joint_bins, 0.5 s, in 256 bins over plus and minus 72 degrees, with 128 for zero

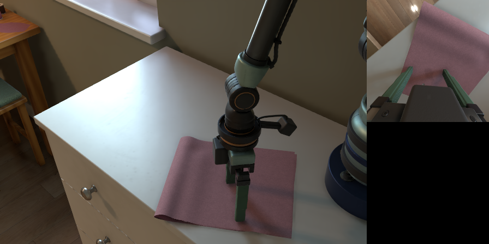R joints -5 19 143 16 0, 263 22 967, 2 0 -100, 9 -100 0, 80. Camera 334 549 1573, 2 -78 -63, -100 1 -5

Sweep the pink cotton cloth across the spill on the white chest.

150 121 129 135 129 255
